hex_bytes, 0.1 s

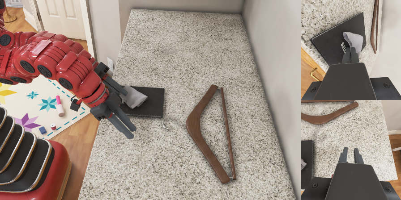R -48 632 508, 57 81 -14, -25 1 -97, 17. L -91 722 763, 77 59 -27, 55 -81 -19, 2. Camera 757, 1 70 71, 100 -1 0

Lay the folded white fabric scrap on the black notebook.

800800800800800800C868007F6807800800800D82
